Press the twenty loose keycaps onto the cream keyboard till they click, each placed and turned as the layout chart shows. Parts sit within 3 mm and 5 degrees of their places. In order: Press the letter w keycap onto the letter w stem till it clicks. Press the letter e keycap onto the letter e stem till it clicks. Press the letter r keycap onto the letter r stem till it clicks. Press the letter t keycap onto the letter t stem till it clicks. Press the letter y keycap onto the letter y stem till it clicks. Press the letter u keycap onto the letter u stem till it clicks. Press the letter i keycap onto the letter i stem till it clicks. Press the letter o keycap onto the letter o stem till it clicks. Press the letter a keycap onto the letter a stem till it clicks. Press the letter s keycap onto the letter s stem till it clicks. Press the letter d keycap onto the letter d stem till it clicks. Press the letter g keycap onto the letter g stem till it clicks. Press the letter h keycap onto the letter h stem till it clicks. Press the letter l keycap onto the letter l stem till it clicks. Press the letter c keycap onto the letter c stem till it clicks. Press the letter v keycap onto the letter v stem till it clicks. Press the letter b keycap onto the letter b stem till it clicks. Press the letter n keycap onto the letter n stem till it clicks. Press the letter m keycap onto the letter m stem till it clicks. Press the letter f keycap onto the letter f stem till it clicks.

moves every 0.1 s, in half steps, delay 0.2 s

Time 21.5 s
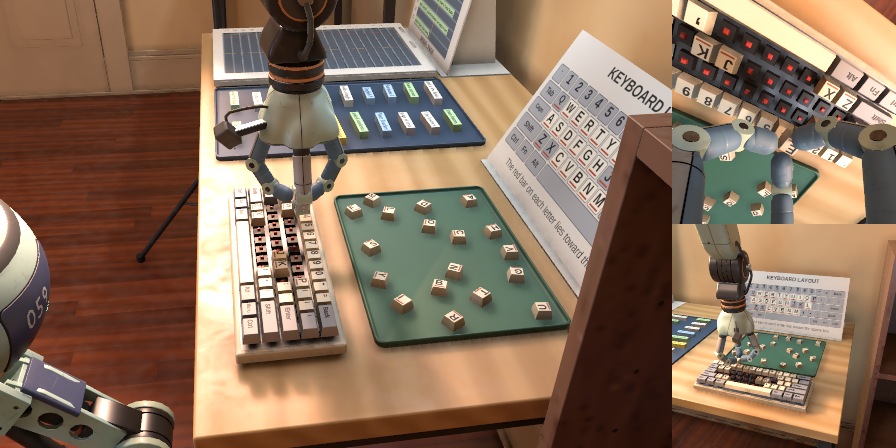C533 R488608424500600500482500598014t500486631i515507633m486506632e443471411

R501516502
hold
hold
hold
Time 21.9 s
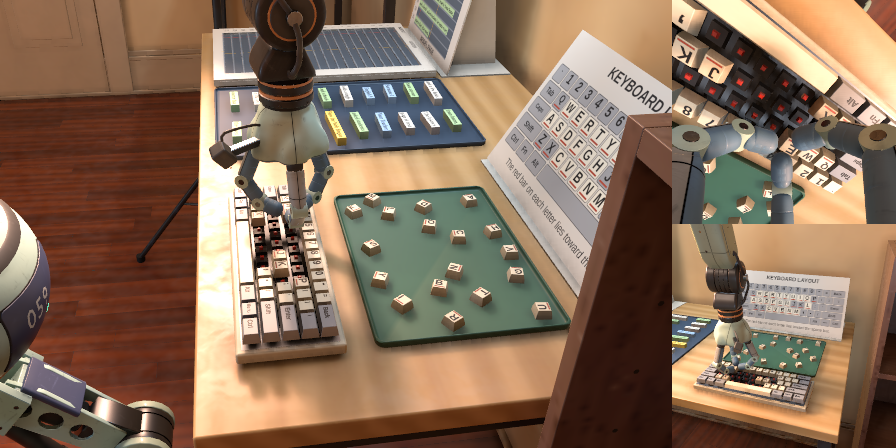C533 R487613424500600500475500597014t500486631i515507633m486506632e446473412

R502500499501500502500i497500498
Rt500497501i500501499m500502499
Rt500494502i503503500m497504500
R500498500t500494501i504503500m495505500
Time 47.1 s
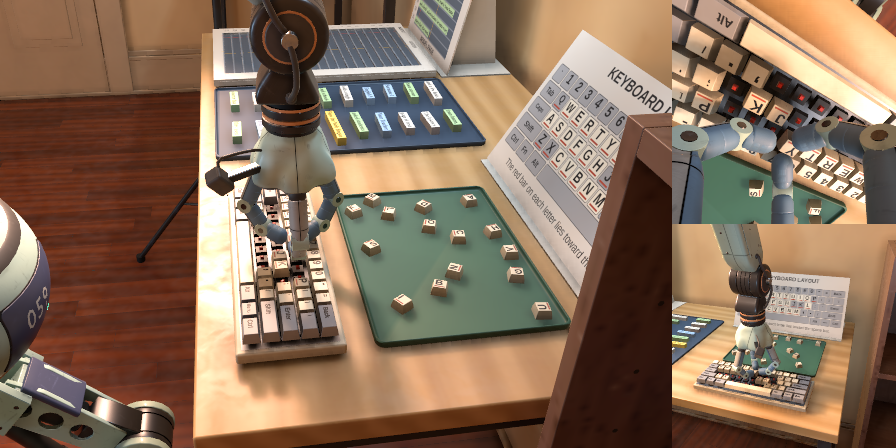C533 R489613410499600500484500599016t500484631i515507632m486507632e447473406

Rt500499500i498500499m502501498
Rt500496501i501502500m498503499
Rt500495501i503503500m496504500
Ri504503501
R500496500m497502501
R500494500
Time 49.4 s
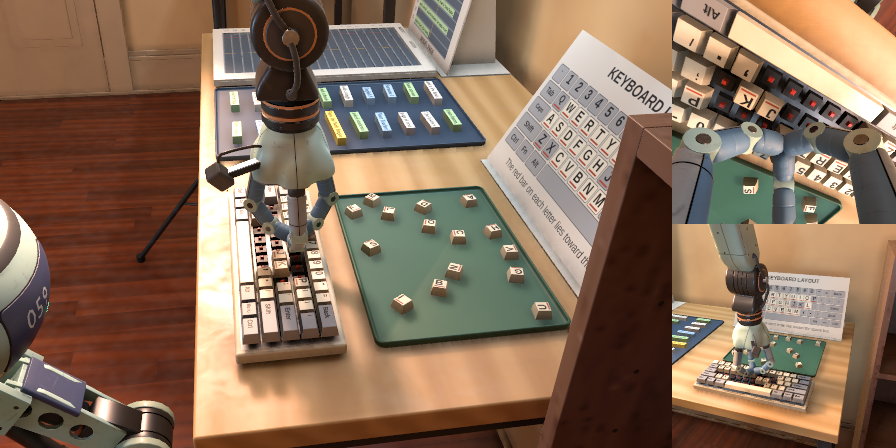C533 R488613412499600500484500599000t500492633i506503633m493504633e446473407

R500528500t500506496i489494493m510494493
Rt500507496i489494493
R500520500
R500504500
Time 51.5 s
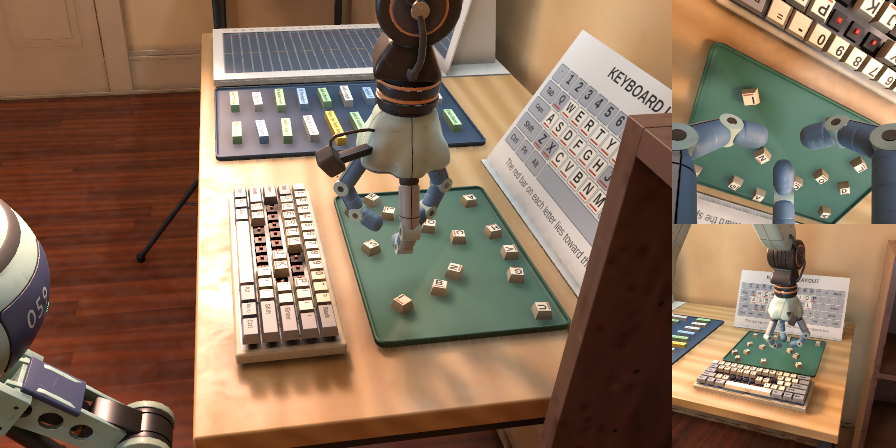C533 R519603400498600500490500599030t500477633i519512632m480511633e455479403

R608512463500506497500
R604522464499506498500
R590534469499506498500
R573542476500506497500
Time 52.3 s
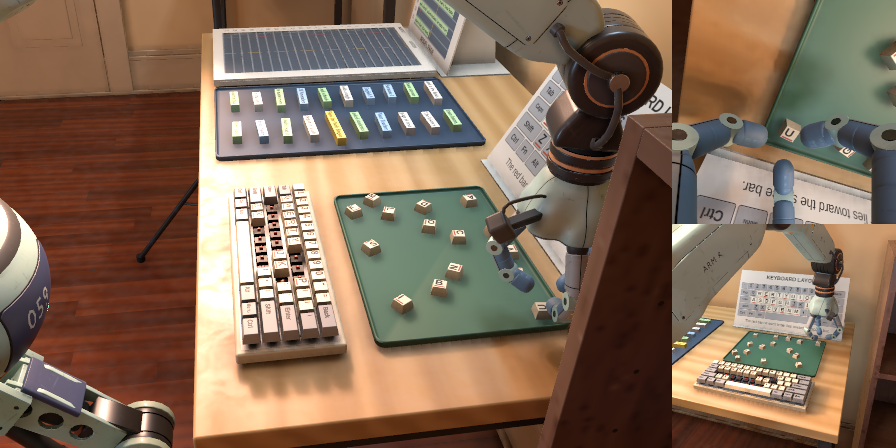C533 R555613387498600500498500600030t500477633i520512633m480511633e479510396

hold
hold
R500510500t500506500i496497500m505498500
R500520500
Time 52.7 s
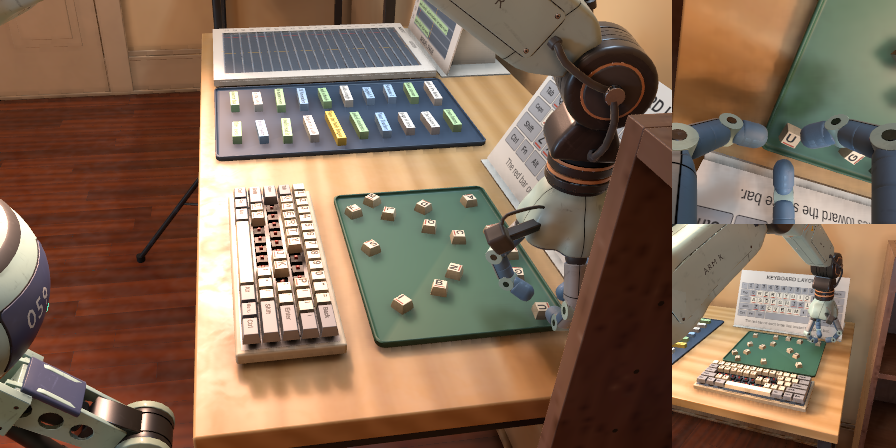C533 R556616387499600500498500600030t500477633i520512633m480511633e480511395

R500518500t500506500i496497500m505497500
R498506501500498500500t500504500i495497500m505497500
Rt500501500i498499500m501499500
R500500500t500501499i497498498m504498498
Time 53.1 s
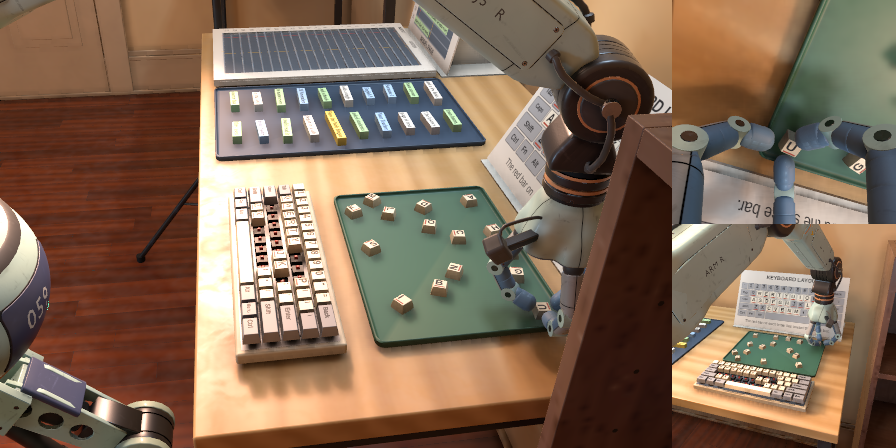C533 R556619387499600500498500600020t500483633i516509633m484509633e480513395

Rt500501498i496498497m504498497
Rt500502499m505498497
Rm505498497
Rt500501500i495499498
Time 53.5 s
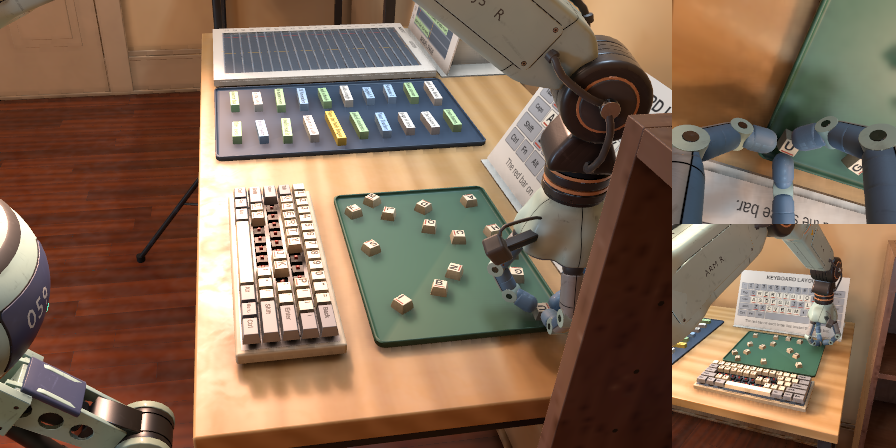C533 R555619388499600500497500600015t500485631i515507632m486507633e480513395

hold
hold
hold
hold
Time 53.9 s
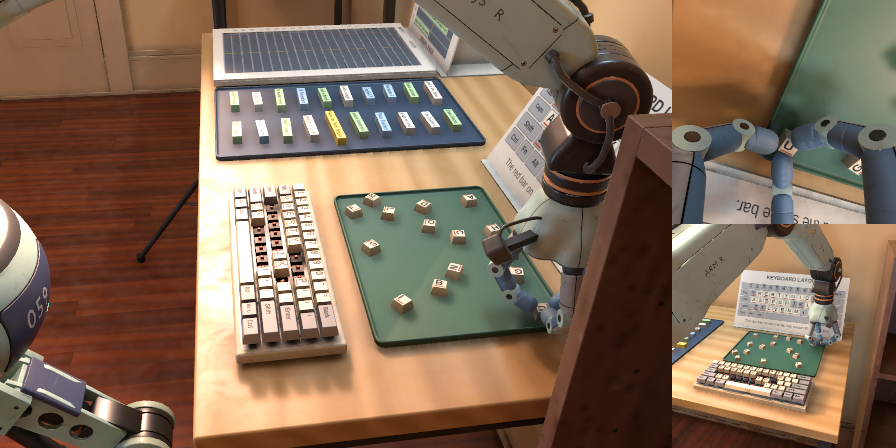C533 R555619387499600500497500600014t500486631i515507633m486506633e480513395

R500494500
R500484500500502500500
R496466501500506500500
R488452504500516500500
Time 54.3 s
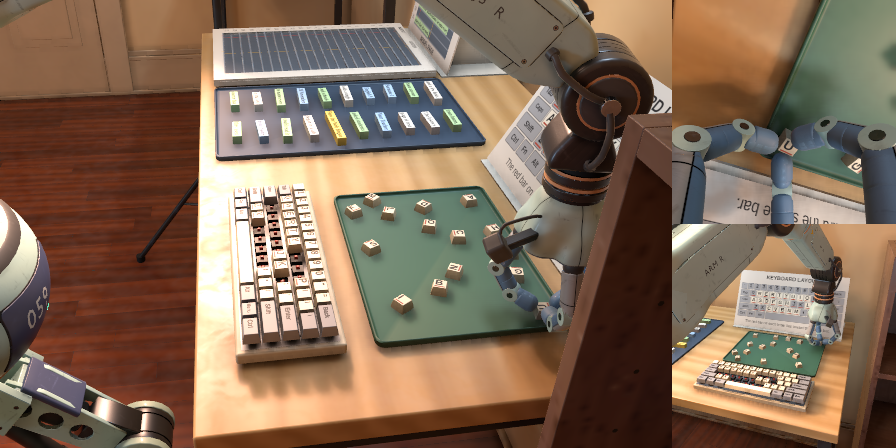C533 R555618387499600500498500600014t500486631i515507633m486506633e480512395

R469448509500540500500
R448454515501566502500
R432466521501586502500
R425478524498598501500
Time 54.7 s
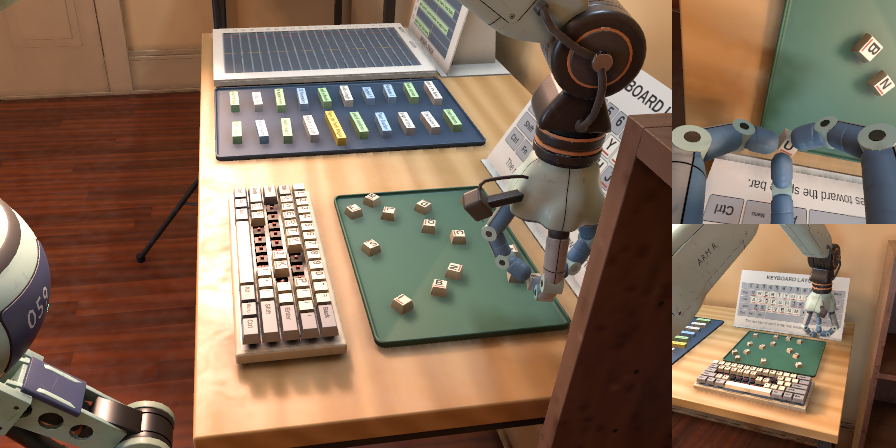C533 R551608389500600500520500598014t500486631i515507633m486506633e476504396

R420488525498604501500
R419496526501608502500
R417500525501606502500
R417500525501608502500
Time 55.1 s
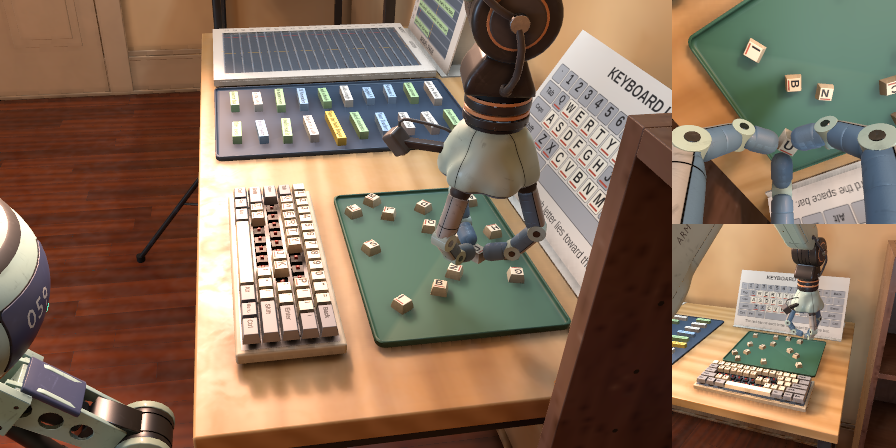C533 R536604394500600499575501567014t500486631i515507633m486506633e466490399

R419498526501608502500
R420498525501606502500
R419500523500606500500
R420502525500606500500
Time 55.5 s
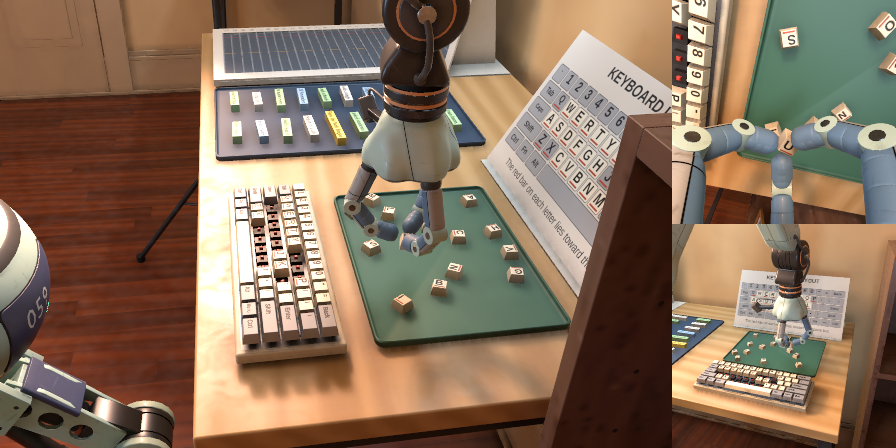C533 R516604400499600500598501483014t500486631i515507633m486506633e456480402

R419502526501606502500
R422506524501602502500
R432516521501588502500
R448526515501570502500
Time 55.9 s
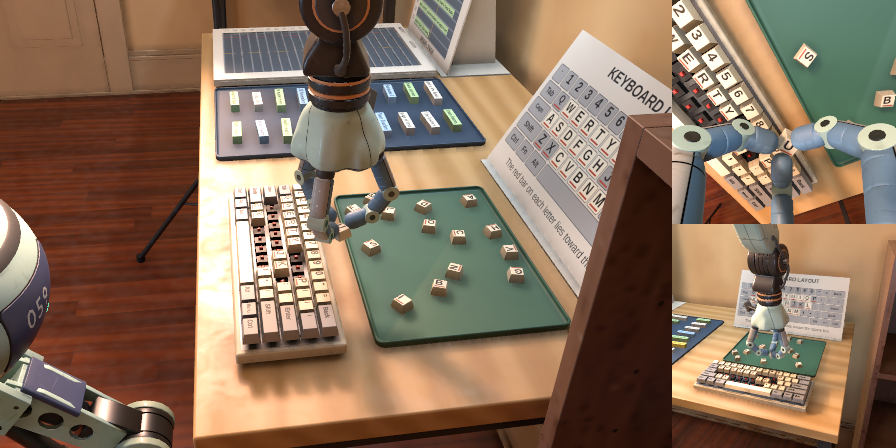C533 R499604405500600500557500418014t500486631i515507633m486506633e446473404

R469530509500544503500
R488530504498518501500
R496526501500504500500
R500518500
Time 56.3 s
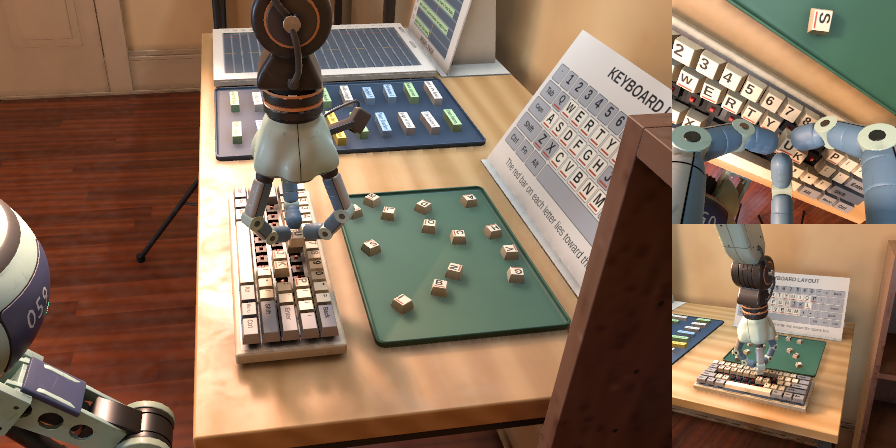C533 R489609408499600500517500401014t500486631i515507633m486506633e444471405

R500510500
hold
hold
hold
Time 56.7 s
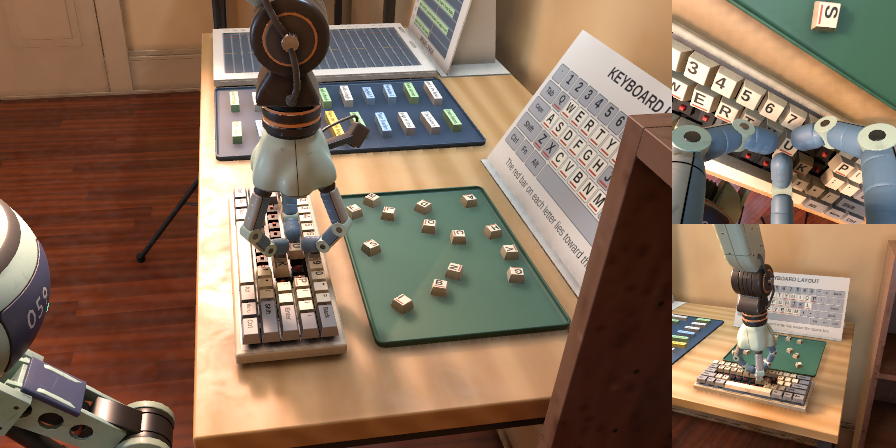C533 R489613408499600500516500401014t500486631i515507633m486506633e447473406

R502500499t500499500i496500498m504500498
R503500500t500497501i499501499m501502499
Rt500494501i503503500m497504500
Rt500494501i504504500m496504500
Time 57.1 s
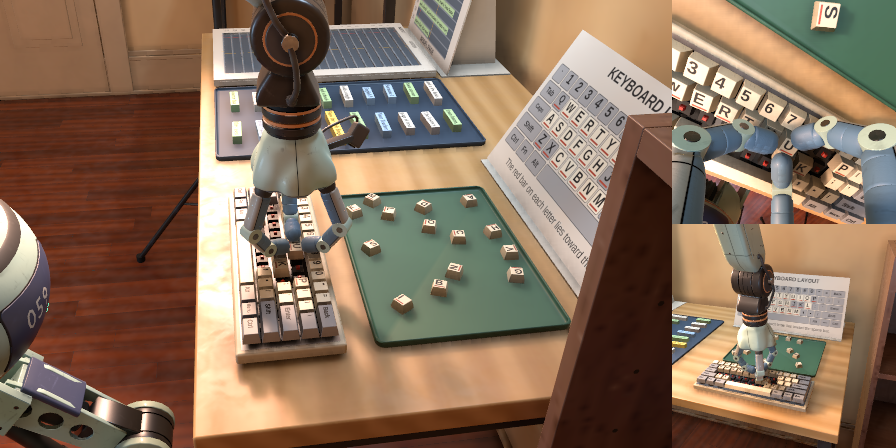C533 R489613408499600500516500401015t500486631i515507633m486506633e447473406

R500496500m496503500
R500492500
Rt500499500
hold
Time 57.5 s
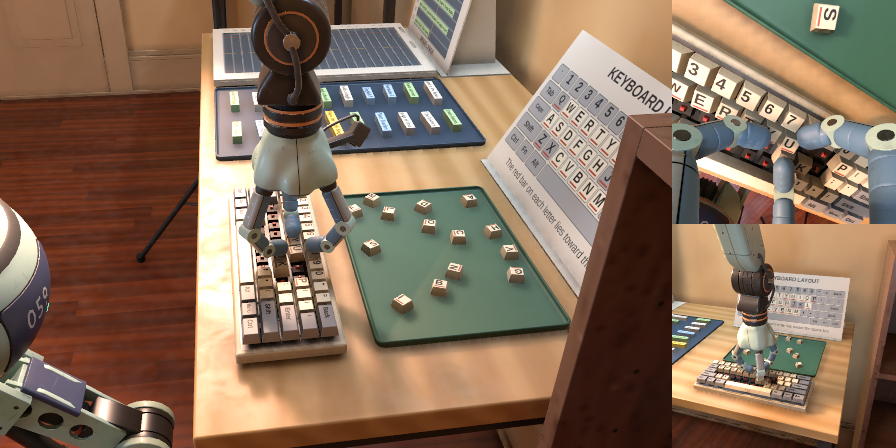C533 R489612408499600500516500401024t500480632i518510633m483510633e447473406

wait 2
R500500497t500505500i495497500m504498500
R501500494
R501498494t500505500m504498500
R501498494t500504500i495497500m504497500
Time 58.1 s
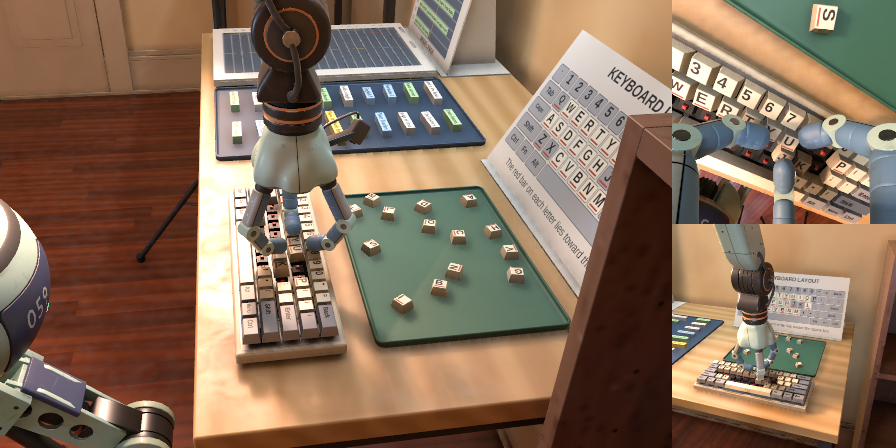C533 R489612408499600500516500401025t500480632i518510633m482510632e446473405

Rt500504500i495497500m504497500
R500500497t500504500i495497500m504497500
R500502497t500504500i495497499m504498500
R500504500t500504500i495497499m504498500
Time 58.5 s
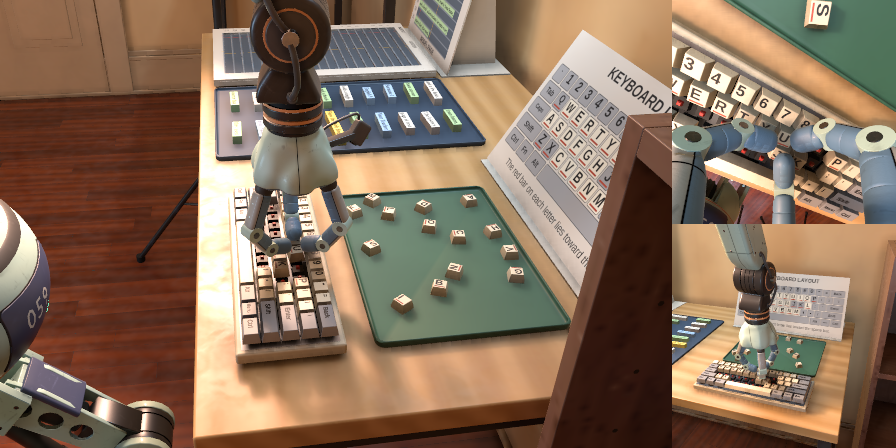C533 R489611407499600500516500401014t500485633i512507633m487508633e446473405

R500508500t500504500i495497500m504498500
R500508500t500505500m504498500
Rt500505500m505497500
R500504500500504500500t500502499i497498498m503499498
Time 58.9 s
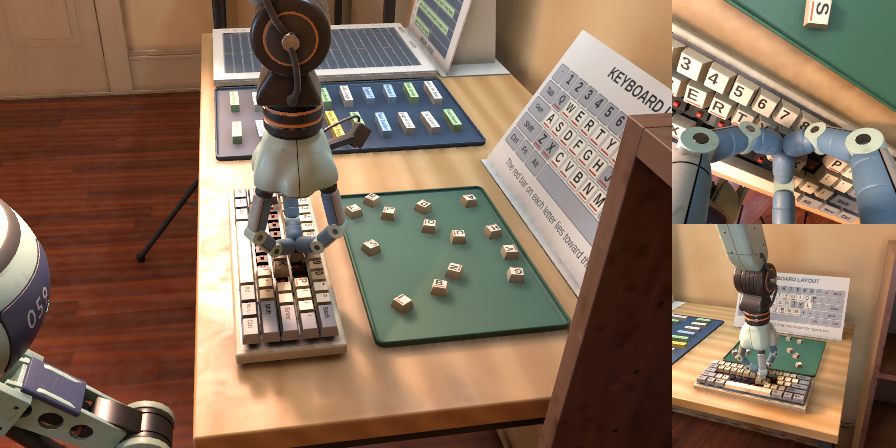C533 R489612407499600500516500401001t500491633i506504633m492505633e447473405

R500504500500514500500t500505497i493495495m507496495
R500504500500522500500t500508495i489493492m510494492
R500498500500516500500t500508495i489493492m511494492
R497492500t500508494i489493491
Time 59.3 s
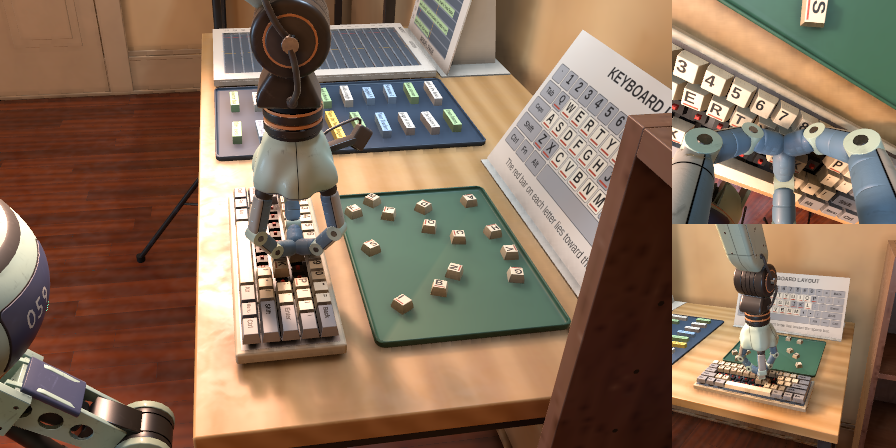C533 R489612407499600500514500401000t500492633i506504633m493504633e447473405

R491488495
R484488490
R488494492
hold
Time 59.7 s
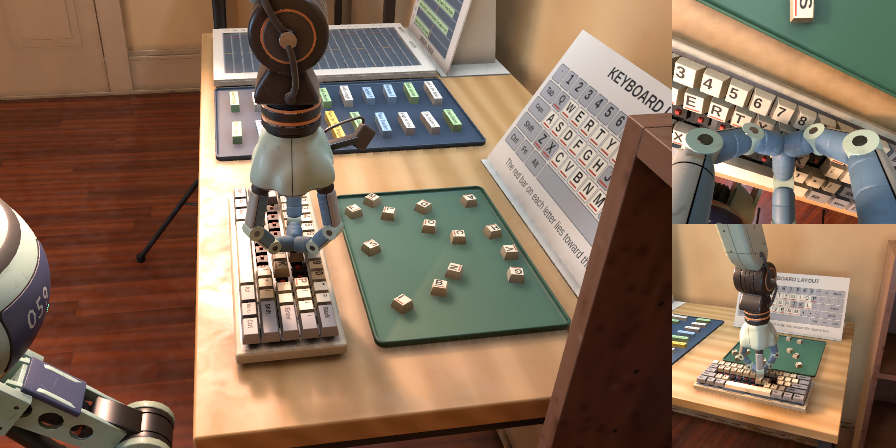C533 R489611407499600500505500400000t500493633i505504633m494503633e445472405

R500500500
hold
R501500502t500504497i494495496m505498497
R509506505t500503498i496496497m503498498
R516512510
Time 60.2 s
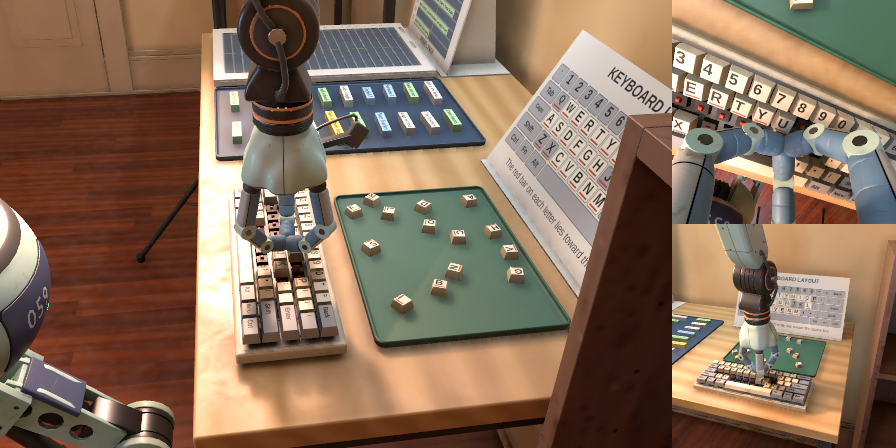C533 R487610405499600500505500400000t500493633i505504633m494503633e444471404

R512512508t500503498i497497497
R505512503m503498498
R500514500
R500516500t500504497i495496496m504498496
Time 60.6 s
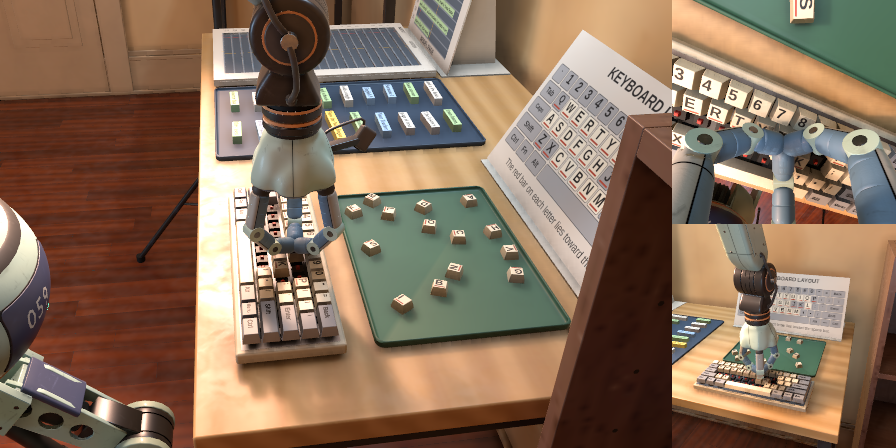C533 R489612407499600500505500400000t500492634i505504634m493503633e446473405

R500522500t500506496i491494494m508496494
R499524498t500508495i490493492m509495493
hold
R497520500t500508497i489493494m509495495
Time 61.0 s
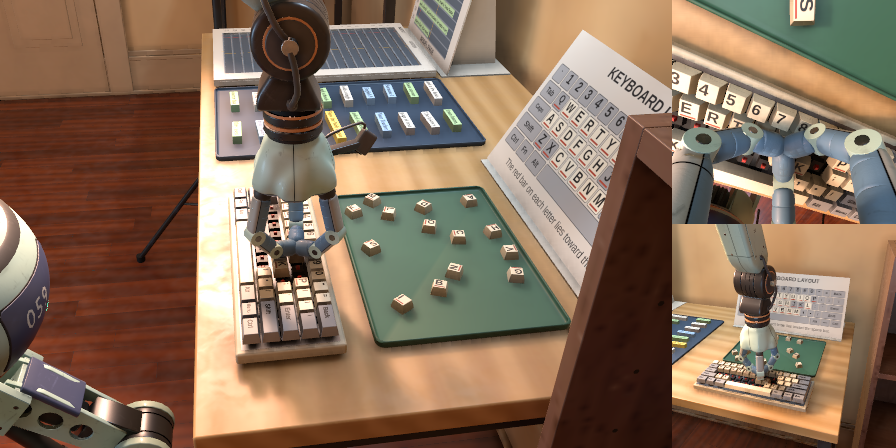C533 R489613407500600500505500400000t500492631i505504632m493503631e448474405

R497502500
R497488500
R497488500
R500492500t500507495m510495493
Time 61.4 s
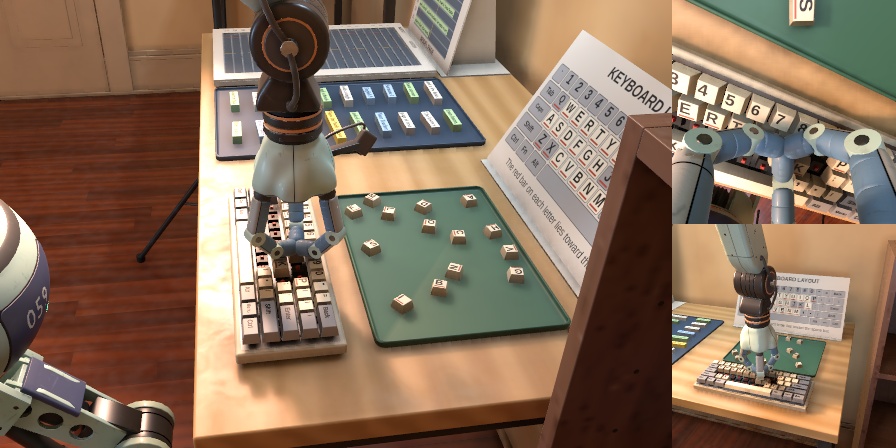C533 R489613407500600500505500400000t500493631i505504631m494503631e447474405

hold
hold
R517484492500488500500
R538470480500474500500t500502497i496497495m504499496
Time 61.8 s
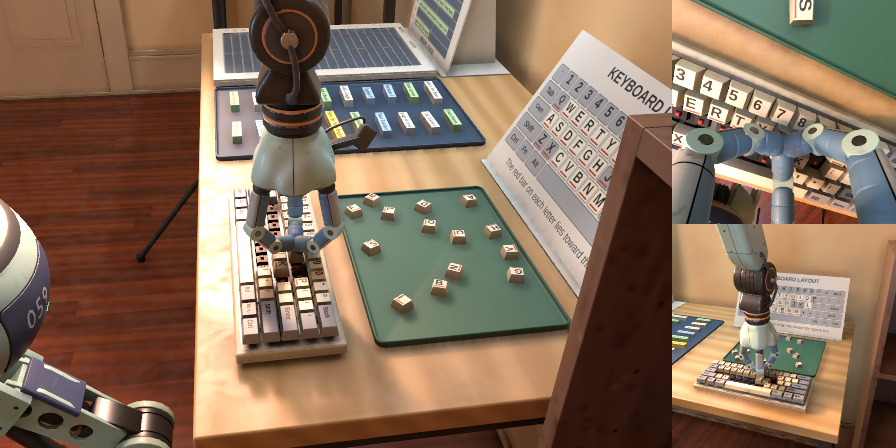C533 R489612407499600500505500400000t500493633i505503633m493503632e446473405

R570474465500452500500t500492500i507503499m494504499
R597488451500434500500t500485500i514508500m488508500
R609510447500428500500i514508500m488508501
R597530451500434500500t500491500i510506501
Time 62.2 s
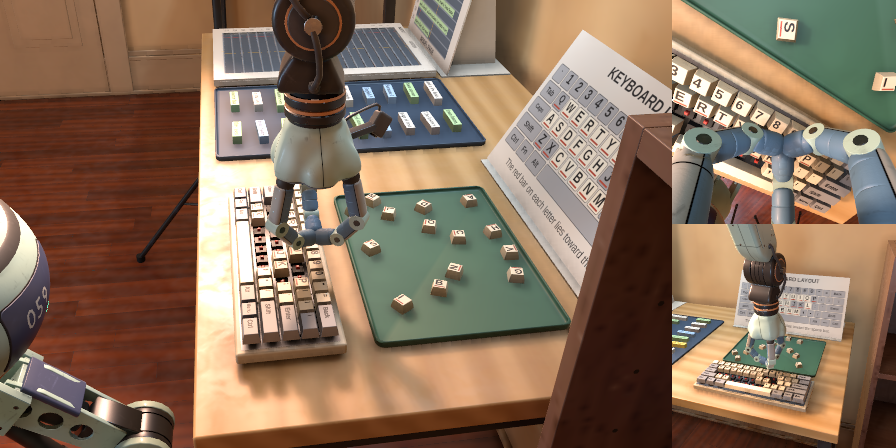C533 R497607403499600500525500403000t500491632i506504632m492503631e447473403

R560540470499456498500
R523540490499482498500
R504524499
R500508500
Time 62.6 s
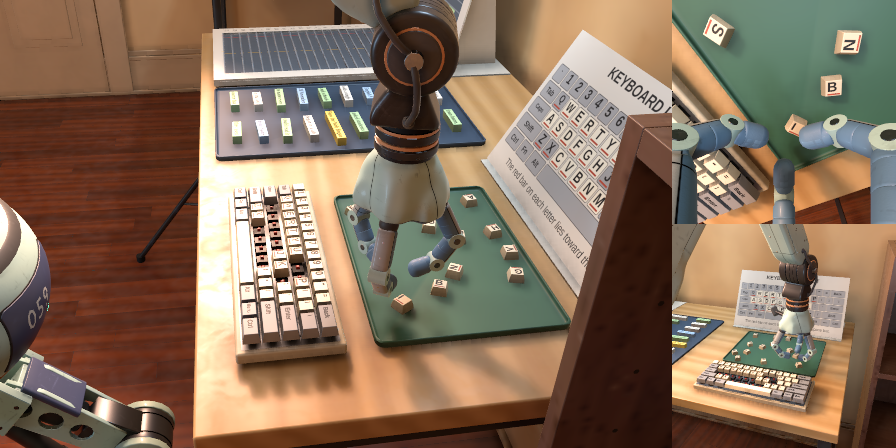C533 R516611393498600501563502422028t500478633i519511632m481511632e460483399

hold
hold
R498512501t500506500i496497500m504498500
R498522501500498500500
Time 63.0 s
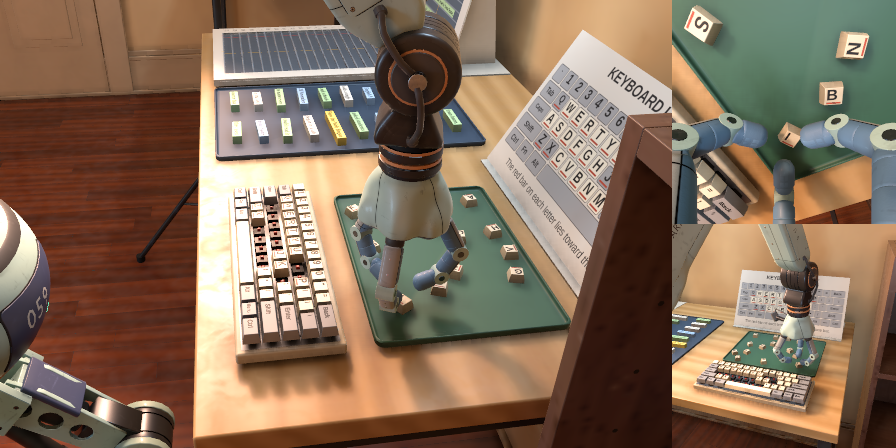C533 R517615393499600500566501425030t500477633i520512633m481511632e462485399

R500518500t500505500i496497500m504497500
Rt500504500i496498500m504497500
Rt500503500i496498500m504498500
Rt500500499i498499499m502499499
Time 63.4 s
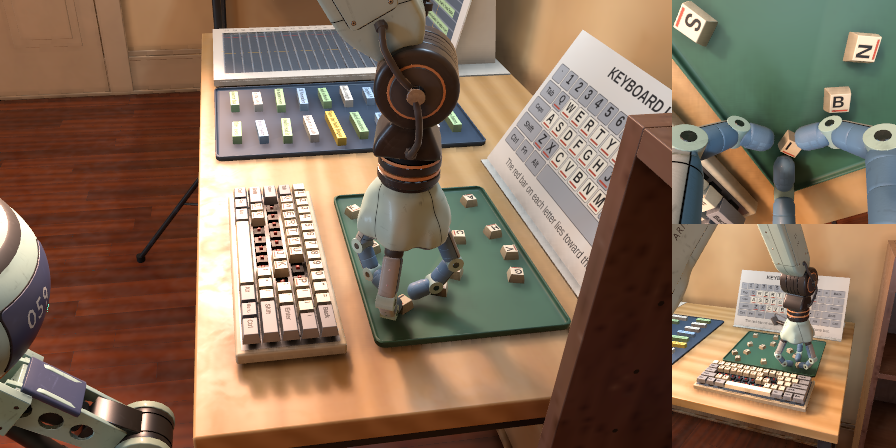C533 R517619393499600500566501425020t500483633i516509633m484509633e463487399

Rt500501498i496498497m504498497
Ri496498497m504498497
Rt500502500i495498498
Rt500502500
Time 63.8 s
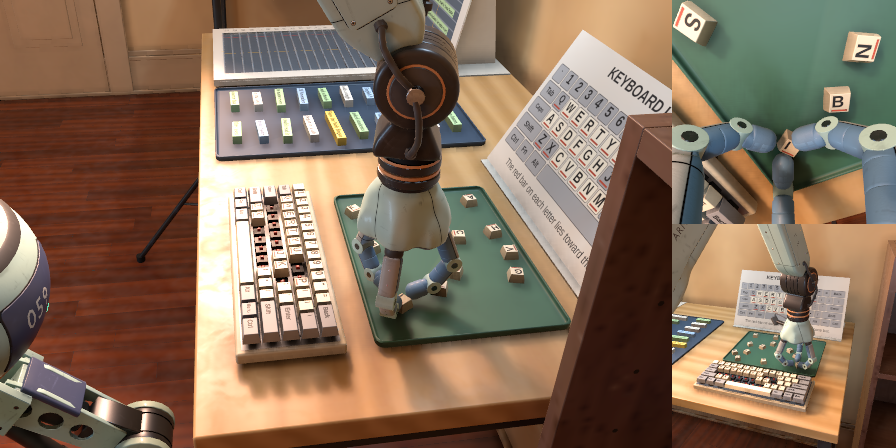C533 R517619393499600500566501425016t500484632i515507633m486507633e463487399

Rt500501500
Rm505499498
hold
R500498500
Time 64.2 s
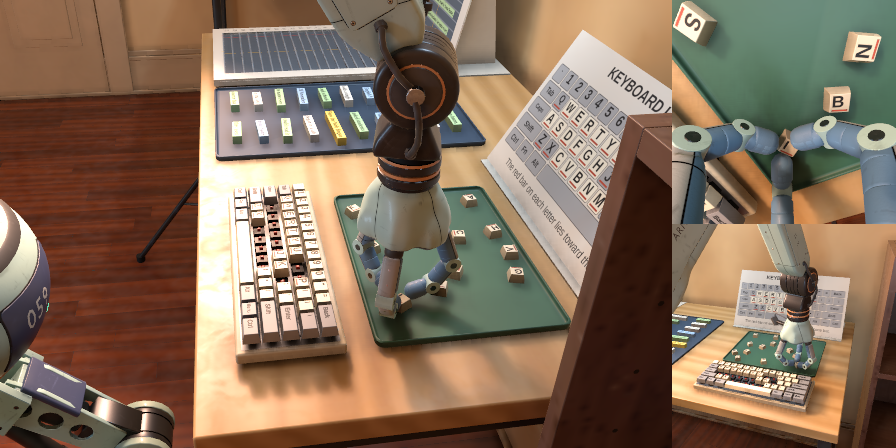C533 R517619393499600500566501425014t500486631i514506633m485506632e463487399

R500494500
R497486502500502500500
R485462507500510500500
R466444512500520500500
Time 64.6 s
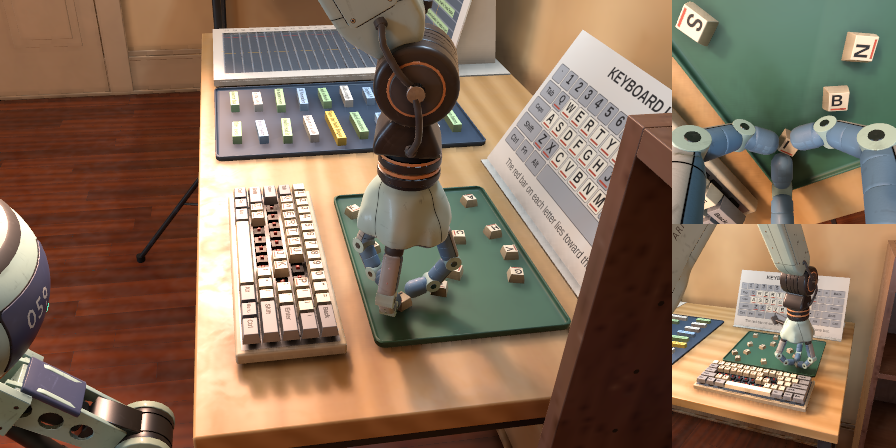C533 R517618393499600500566501425014t500486631i514506633m486506632e463487399

R437448524500538500500
R412466534500554500500
R400492538501562502500
R406512536501558502500
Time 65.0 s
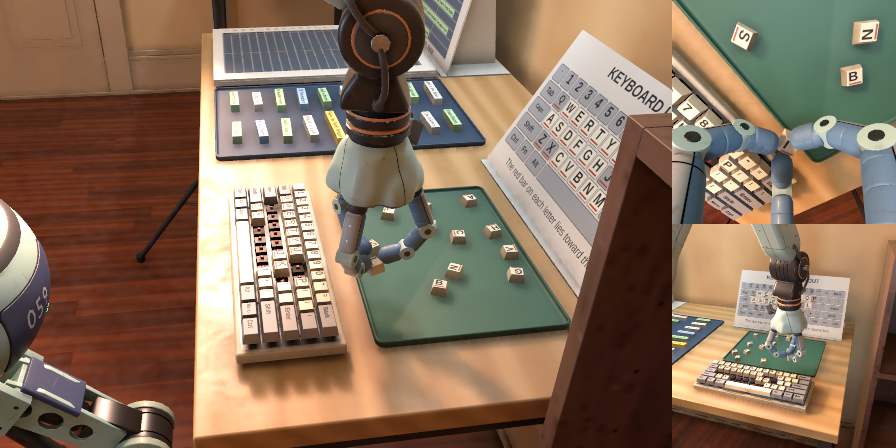C533 R510608396500600500553500416014t500486631i514506633m486506632e454478400

R436520525500540503500
R467522513498522501500
R491522505
R498518501
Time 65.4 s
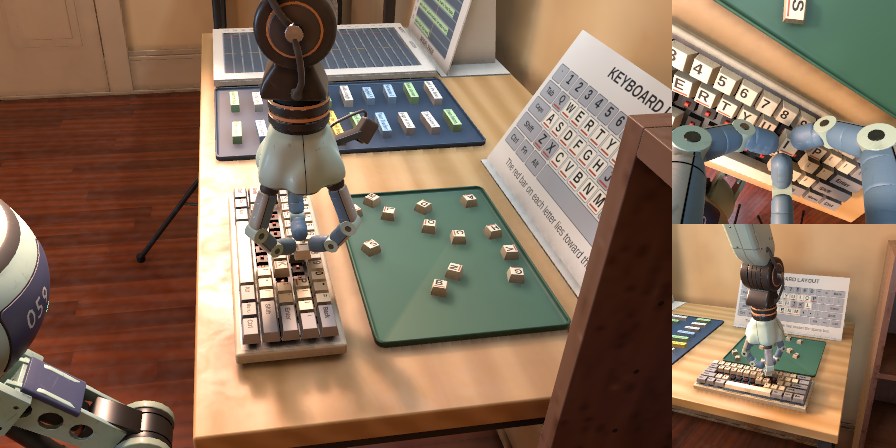C533 R490610403499600500515500401014t500486631i514506633m486506632e445472403

R500510500
hold
hold
R502500499
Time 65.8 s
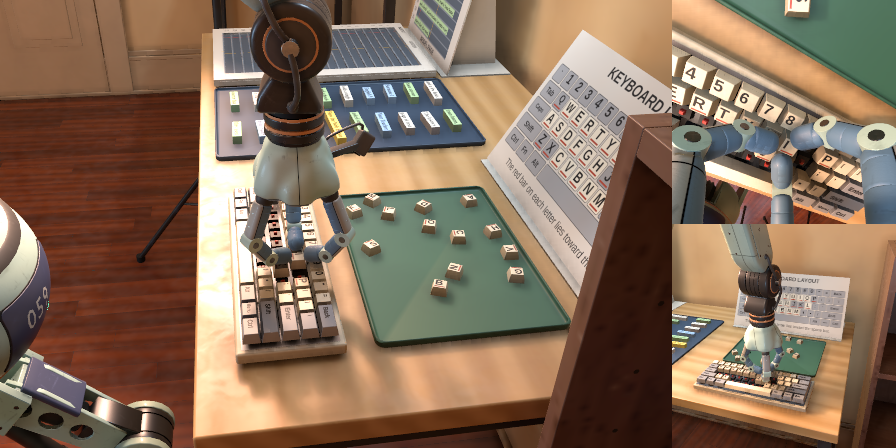C533 R490613404499600499513500401014t500486631i514506633m486506632e447473404

Rt500498500i497501498m502501498
Rt500495501i501503499m499503500
Rt500493501i504504499m496504500
R500496500t500494501i504504500
R500494500
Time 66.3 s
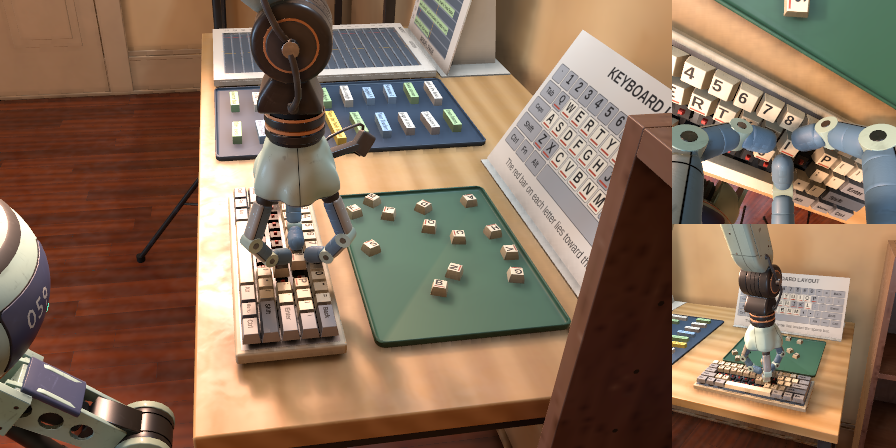C533 R490613404499600499513500401017t500483632i515508632m485508632e447473404

R500494500
Ri501500500
R500500500
hold
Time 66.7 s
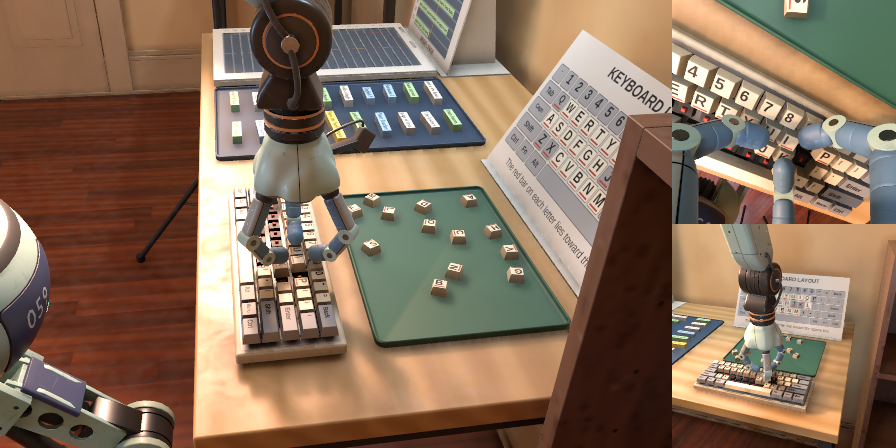C533 R490612404499600499513500401026t500478632i518511632m482510632e446473404

Rt500505500i496498500m504498500
R500500497
Rt500505500i496498500m504498500
R501500494t500504500i496498500m504498500
R501500494t500503500i496498500m504498500
R501500494t500504500i496497500m504498500
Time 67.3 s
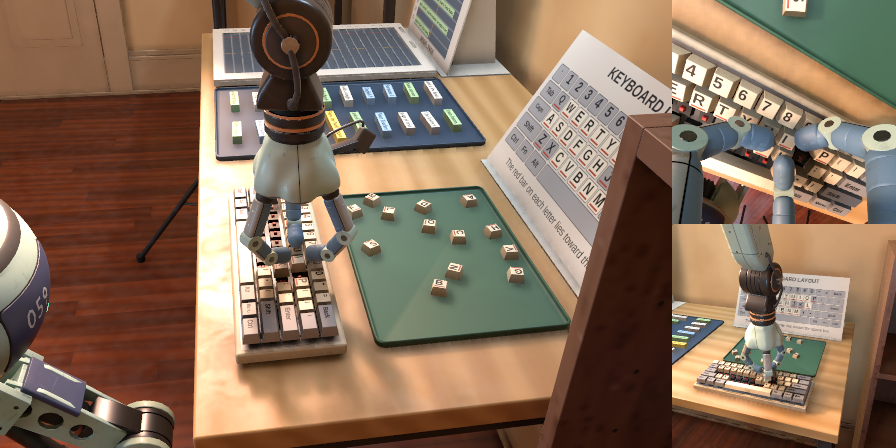C533 R490612403499600500513500401018t500483632i515509632m485508632e446473404

Rt500504500i496497500m504497500
Rt500504500i496497500m504497500
R500504500t500504500i496498500m504497500
R500508500t500504500i496498500m505498500
